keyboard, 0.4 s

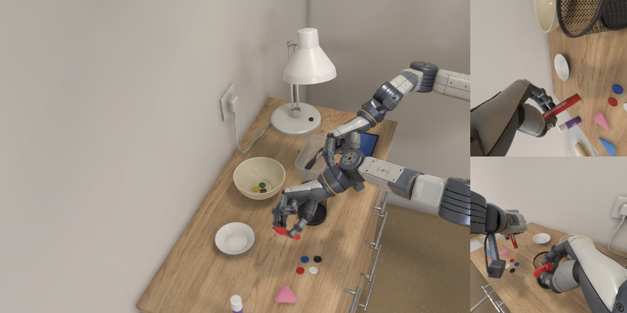R 185 903 887, -18 75 -64, -98 -15 10, 9, tips 15 35 123, 23 60 125, 6 57 125, -10 43 56, -22 41 51. L 35 920 704, -45 58 -68, 78 -12 -61, 11, tips 15 -35 123, 23 -61 125, 6 -61 125, -10 -43 56, -22 -42 50. Camera 1942, -7 69 72, 100 10 0

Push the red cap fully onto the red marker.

R> a21 r50 s6 k12 e9 l4 x9 L> d11 r26 w1 k15 e4 j6 x11
